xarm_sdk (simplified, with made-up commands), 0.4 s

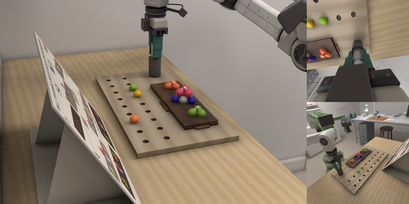R 814 -129 100, 0 0 -100, 23 -97 0, 27. Camera 954 1120 532, -10 -89 -44, -99 10 1
arm.set_servo_cartesian([814.3, -129.3, 99.9, -180.0, 0.0, 13.3])
arm.set_gripper_position(246)

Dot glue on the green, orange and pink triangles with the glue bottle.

arm.set_servo_cartesian([814.4, -129.2, 100.2, -180.0, 0.0, 13.3])
arm.set_gripper_position(416)
